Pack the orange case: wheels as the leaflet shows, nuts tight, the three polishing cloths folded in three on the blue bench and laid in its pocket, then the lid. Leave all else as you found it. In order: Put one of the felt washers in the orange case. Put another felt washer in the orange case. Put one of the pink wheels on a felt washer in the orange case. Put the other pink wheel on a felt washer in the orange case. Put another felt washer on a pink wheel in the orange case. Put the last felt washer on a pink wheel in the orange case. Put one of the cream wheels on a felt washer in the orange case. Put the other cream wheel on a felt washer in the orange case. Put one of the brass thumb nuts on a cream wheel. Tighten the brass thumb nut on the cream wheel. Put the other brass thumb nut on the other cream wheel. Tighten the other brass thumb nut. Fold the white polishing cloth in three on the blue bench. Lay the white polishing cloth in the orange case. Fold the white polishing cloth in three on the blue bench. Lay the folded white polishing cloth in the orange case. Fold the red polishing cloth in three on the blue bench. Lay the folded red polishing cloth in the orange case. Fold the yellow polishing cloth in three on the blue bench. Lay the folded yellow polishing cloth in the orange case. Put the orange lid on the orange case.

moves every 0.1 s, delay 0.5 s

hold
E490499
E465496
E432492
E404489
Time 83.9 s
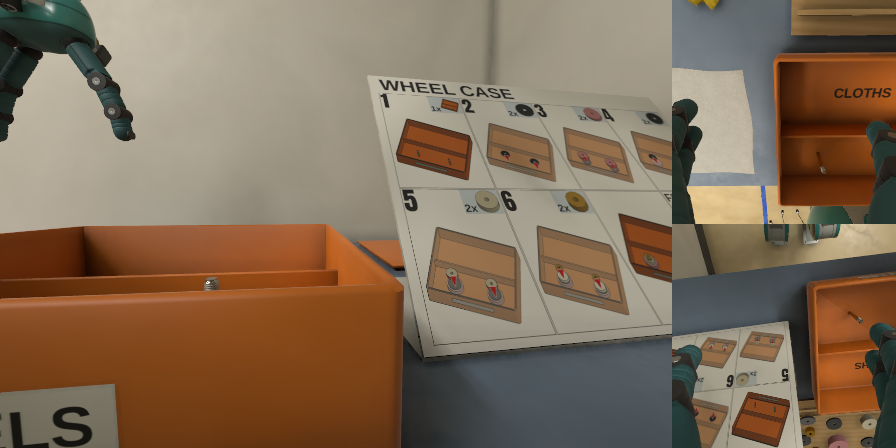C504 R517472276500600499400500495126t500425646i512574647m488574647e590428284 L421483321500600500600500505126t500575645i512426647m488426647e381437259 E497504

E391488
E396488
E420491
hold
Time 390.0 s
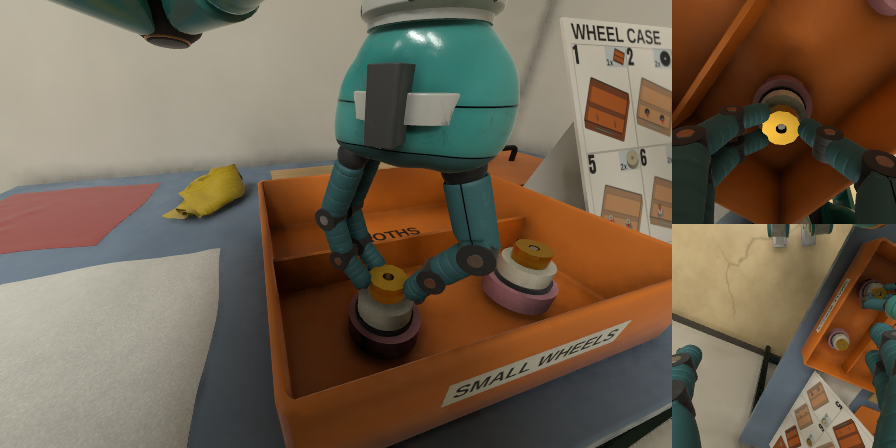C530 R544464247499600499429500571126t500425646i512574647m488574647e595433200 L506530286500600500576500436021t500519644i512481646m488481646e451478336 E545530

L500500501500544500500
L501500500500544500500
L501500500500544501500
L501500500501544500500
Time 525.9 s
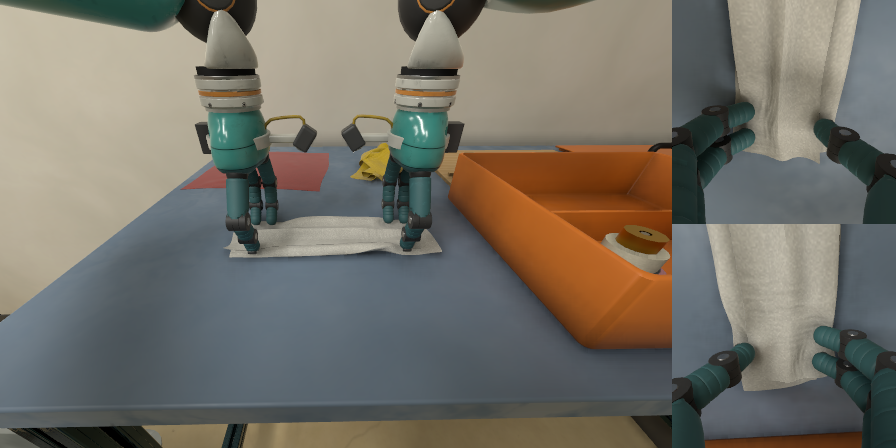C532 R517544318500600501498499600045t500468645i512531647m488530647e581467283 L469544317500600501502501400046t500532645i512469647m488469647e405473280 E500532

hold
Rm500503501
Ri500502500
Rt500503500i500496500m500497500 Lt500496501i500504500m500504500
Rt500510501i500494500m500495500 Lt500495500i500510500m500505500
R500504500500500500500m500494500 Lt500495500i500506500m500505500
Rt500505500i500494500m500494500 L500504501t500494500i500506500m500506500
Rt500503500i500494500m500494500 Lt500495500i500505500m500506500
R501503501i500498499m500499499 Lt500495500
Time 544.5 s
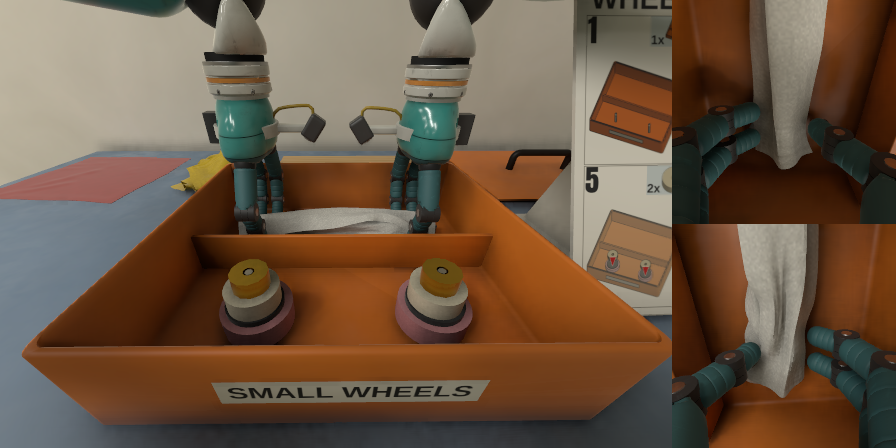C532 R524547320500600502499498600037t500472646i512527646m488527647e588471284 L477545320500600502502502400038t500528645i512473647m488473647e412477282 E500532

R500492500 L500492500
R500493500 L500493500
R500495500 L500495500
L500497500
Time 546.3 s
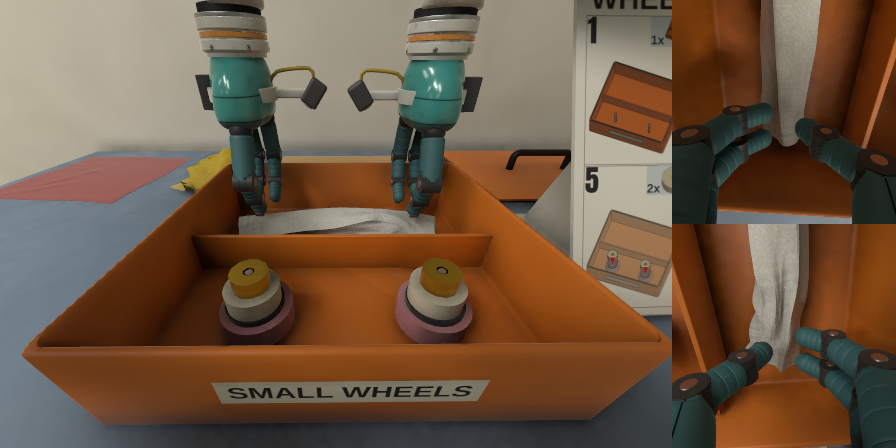C532 R523538321500600502499498600018t500482645i512518646m488517646e588467284 L477537320500600502502502400018t500518645i512483646m488482646e413473283 E500532

R500505500t500497501m500502501 L500504500t500503501i500498501m500499501
R500504500 L500504500
R500504500m500501500 L500505500
R500505500 L500505500
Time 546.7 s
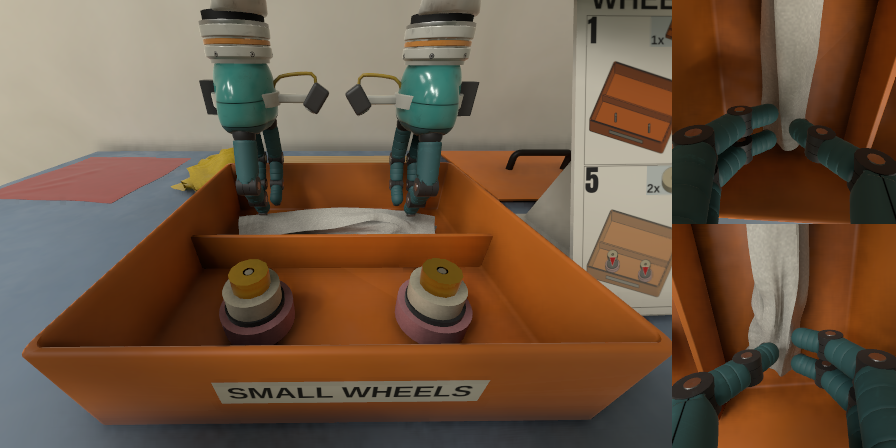C532 R523540321500600502499498600010t500487644i512515646m488513646e588468284 L478539320500600502502502400010t500513644i512487646m488486646e413473283 E500532

R500505500 L500504500
R500505500 L500504500
R500505500 L500505500
R500504500 L500504500
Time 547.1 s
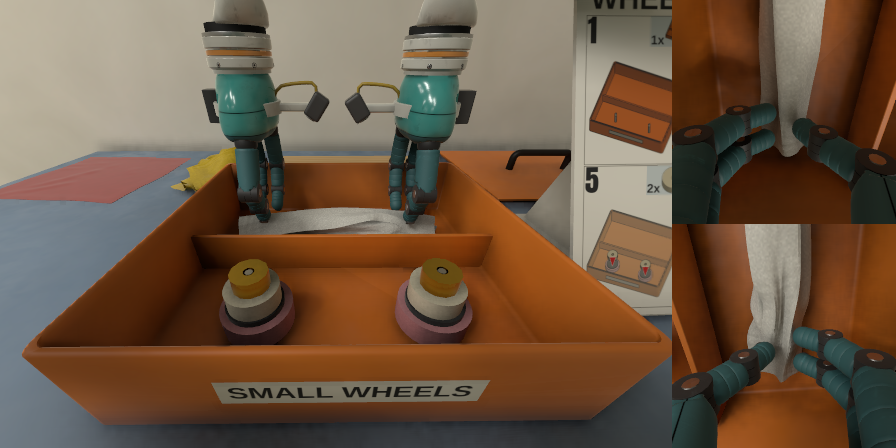C532 R523541320500600502499498600014t500484645i512515647m488515647e587469284 L478541320500600502502502400013t500516645i512486646m488485646e413474283 E500532

R500502500 L500502500
L500501500
hold
hold
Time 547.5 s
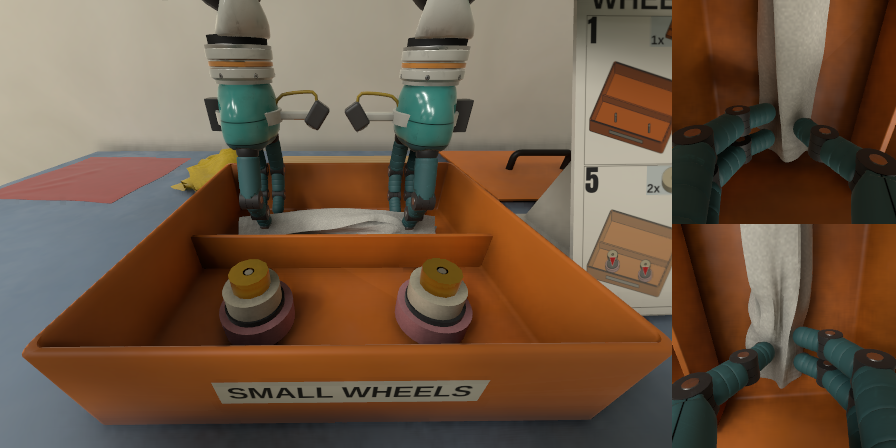C532 R523544320500600502499498600014t500484645i512515647m488515647e587470284 L478543320500600502502502400014t500516645i512485647m488485646e413476283 E500532

hold
hold
hold
L500499500
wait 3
R500501500 L500501500
R500503500 L500504500
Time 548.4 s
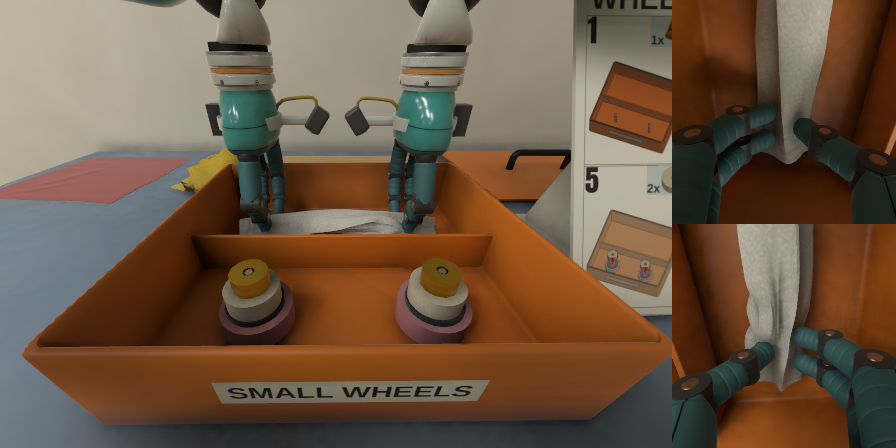C532 R523544320500600502499498600014t500484645i512515647m488515647e587471284 L478544320500600502502502400014t500516645i512485647m488485646e413476283 E500532

R500506500 L500506500
R500507500 L500506500
R500506500 L500506500
R500505500 L500506500
R500505500 L500504500
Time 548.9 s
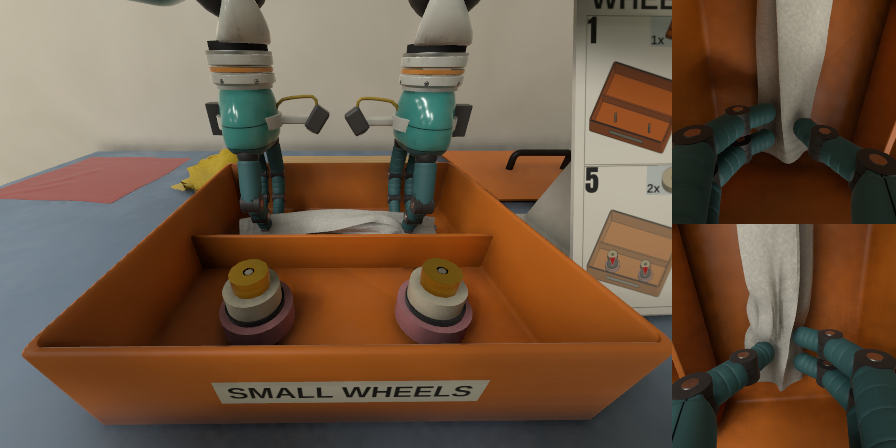C532 R523545320500600502499498600014t500484645i512515647m488515647e587471284 L478544320500600502502502400014t500516645i512485647m488485646e413476283 E500532

hold
L500502500
Rt500499501i500500499
L500503500
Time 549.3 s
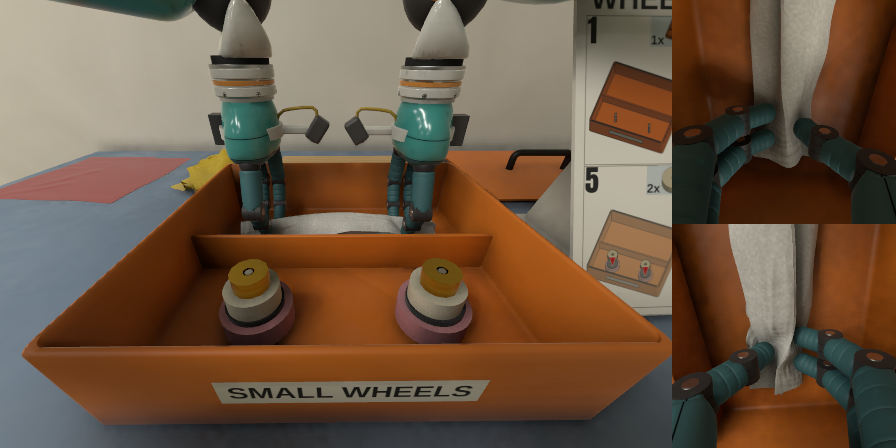C532 R523547320500600502499498600014t500484645i512515647m488515647e587472284 L478546320500600502502502400014t500516645i512485647m488485646e413477283 E500532

R500502500 Lt500500501
L500502500
Lm500499501
Rt500499502 Li500499501
hold
Rt500498502 Lm500499500
Rt500498501
hold
R501503501499500500500t500489501i500507501m500507500 Lt500508500i500491500m500492500
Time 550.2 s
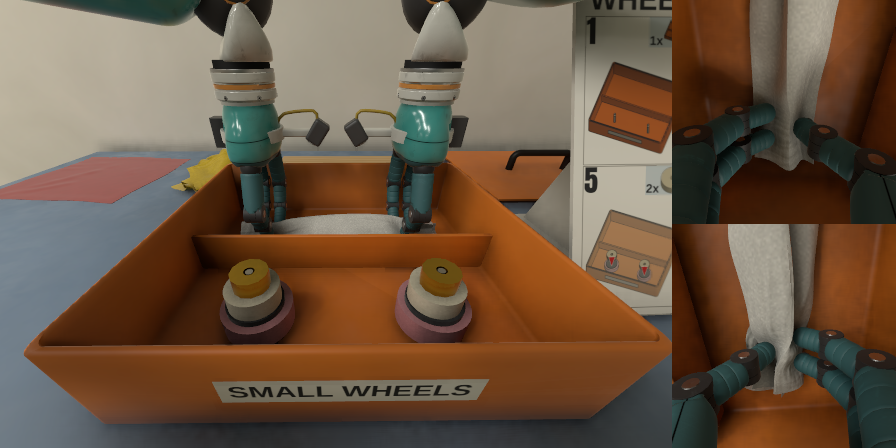C532 R523547320500600502499498600013t500485646i512515646m488515647e587472285 L478547321500600502502502400014t500516646i512485647m488485647e414478283 E500532

R501502501497500500500t500488500 L500502500t500510500i500490500m500491500
R500502500497500500500t500487500 L500501500499500500500t500511500i500489500m500490500
Rt500490500i500503500 L500501500t500509501i500492501
Lm500494501
R500502500 Lt500499500m500497500
Rt500503499i500497499m500497499 L500502500t500492498i500505499m500505499
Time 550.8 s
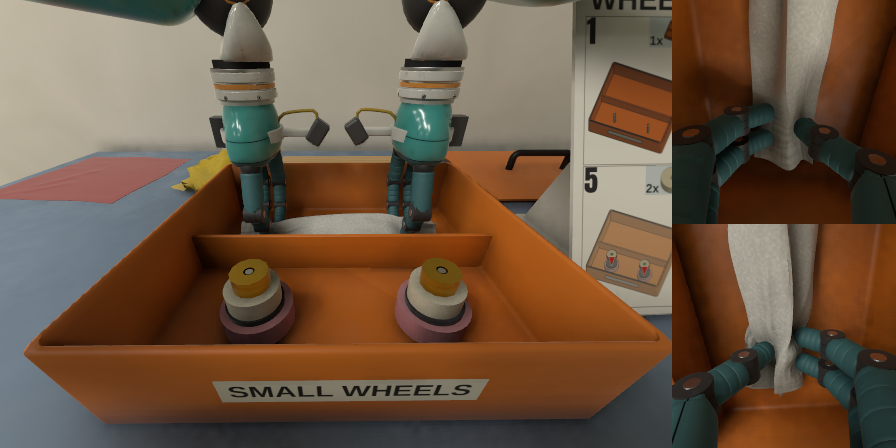C532 R523547321500600500499500600018t500482646i512518646m488518647e587472285 L478547321500600502502502400018t500518645i512483646m488482646e414478283 E500532

R500502500t500509498i500493498m500493498 Lt500487496i500510497m500510498
R501503500t500515496i500490497m500490497 L500503500t500486496i500512497m500511498
Ri500491497 Lm500509498
Ri500494499 Lt500496499m500506499
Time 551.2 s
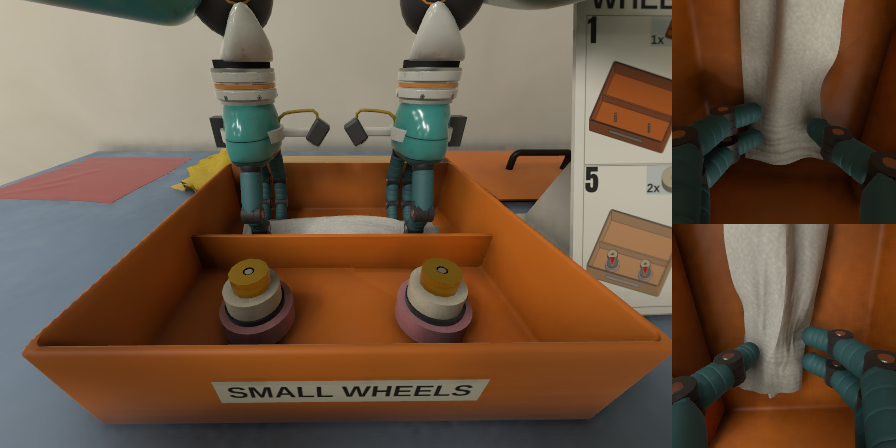C532 R523547321500600498499502600033t500471645i512522647m488522647e586473285 L478547320500600501502501400035t500527646i512474647m488475646e414478283 E500532

Rt500503500i500498500m500498500 Lt500501501i500502500m500503500
Rt500499501i500500501m500500501 Lt500503502i500500501m500501501
Rt500497502i500502501m500501501 Lt500504502i500499501m500500501
Rt500497502i500502501m500502501 Lt500503502i500499501
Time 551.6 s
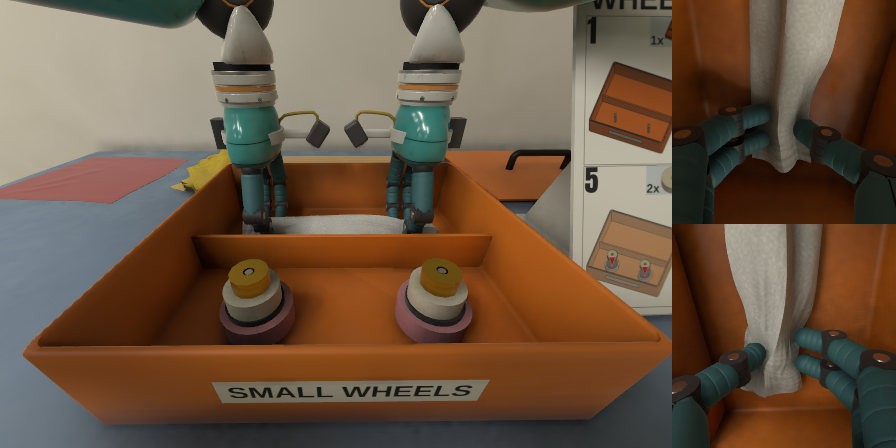C532 R523548320500600498499502600018t500480643i512515645m488515645e586473285 L478547321500600502502502400014t500514642i512483645m488482645e414478283 E500532

Rt500497502i500502501m500502501 Li500499501m500500501
Rt500497502 Lt500502501i500499501m500499501
Ri500501501
hold
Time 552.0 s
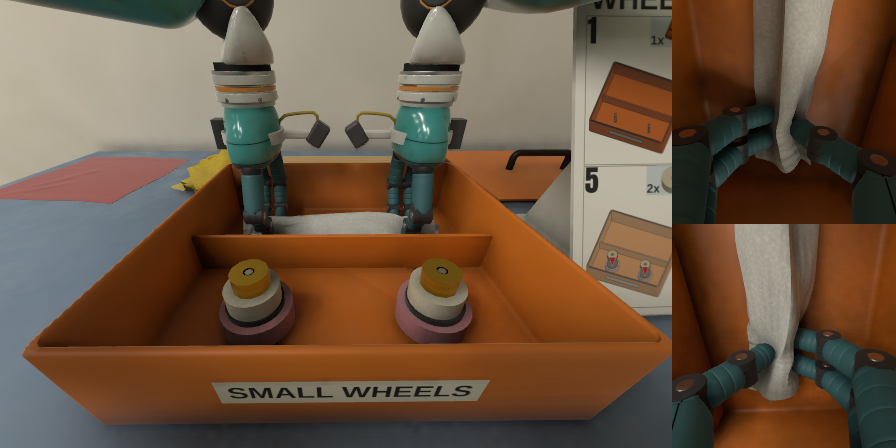C532 R523548320500600498499502600011t500484642i512512644m488513645e586473285 L478547321500600502502502400013t500514643i512484645m488484645e414478283 E500532

hold
Rt500496502
Lt500502501i500499501
hold
Rm500500501
R500500500 L500500500500500500500
hold
Rt500498501
R500501500
hold
R500500500 L500500500
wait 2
Ri500499500
R500501500i500500501 L500501500i500499500
R500502499t500494501i500506501m500506500 L500502500t500505500i500494500m500495500
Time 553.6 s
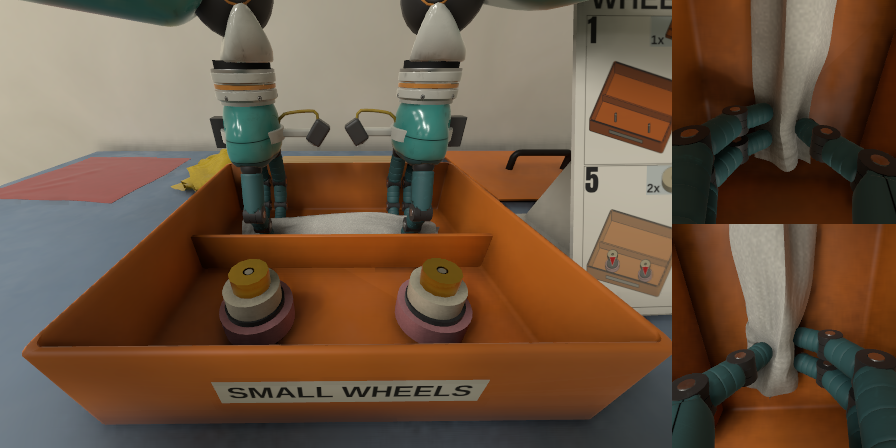C532 R523547321500600498499502600016t500482645i512514646m488515647e586473285 L478547320500600502502502400017t500518645i512483647m488483646e414478283 E500532

R500503498t500488501i500514501m500514501 L500503500t500512501i500488501m500488501
R500503498501500500500t500485501i500518500m500517500 Lt500516500i500485500m500485500
Rt500486501i500515500m500514500 Lt500515501i500486500m500485501
Rt500488500i500512499m500510499 Lt500513500i500489499m500488500
Rt500490500i500506500 Lt500511500i500491499
R500502499i500504500m500504500 Lt500510500i500498500m500495500
R500502498501500500500t500493500 Lt500508501m500498500
Rm500500501 L500501499t500497500i500504500m500504500
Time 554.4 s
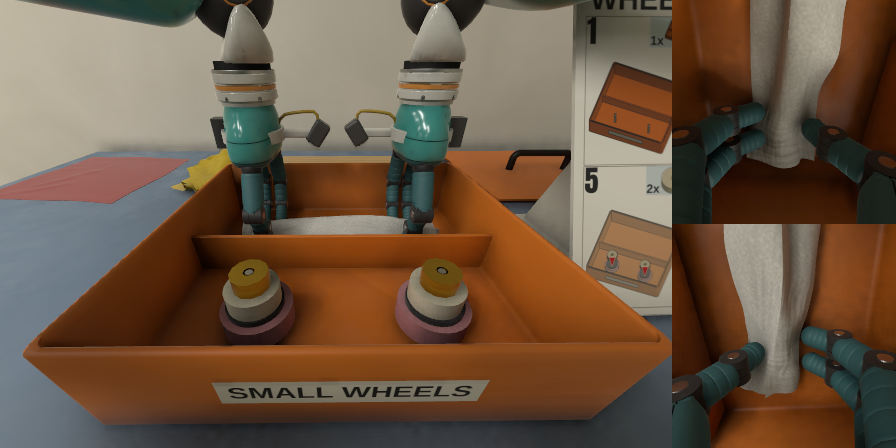C532 R523548320500600499499501600033t500474645i512524647m488524647e586473285 L478547321500600502502502400033t500525645i512475647m488475646e414478283 E500532

Rt500497500i500500501m500499500 Lt500490499i500507499m500508499
Ri500499500 Lt500485498i500510499m500512499
Rt500499501i500498500m500498500
Rt500500501 Lt500496500i500502500m500503500
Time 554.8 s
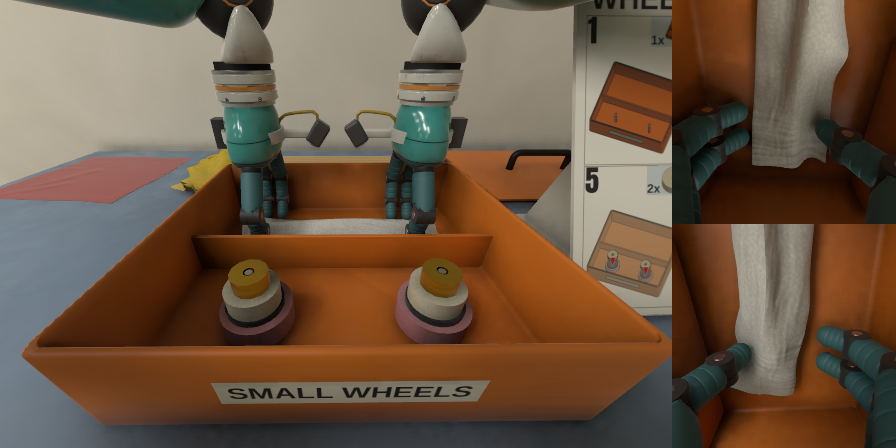C532 R523548320500600500499500600053t500464645i512534646m488534646e587473284 L478547321500600501502501400054t500535644i512464646m488464646e414478283 E500532

Ri500497500 Lt500504502i500498501m500499501
Rt500501501i500498500 Lt500504502i500498501
Rt500501501i500499500 Lm500499501
Rt500502501
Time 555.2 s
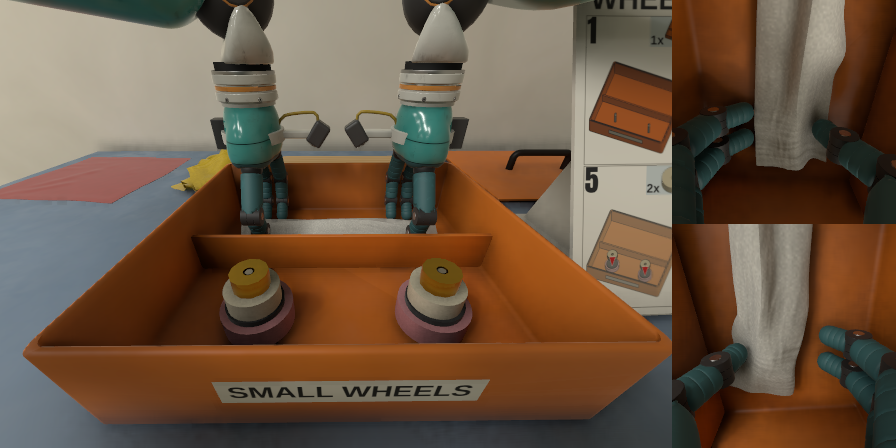C532 R523548320500600501499499600055t500462645i512535647m488534647e587473284 L478547320500600501502501400036t500525643i512472646m488472646e414478283 E500532

R500502500
Rt500505500i500495500m500495500
R500501500t500506499 L500499500t500503501
R500499500 L500497500t500504501
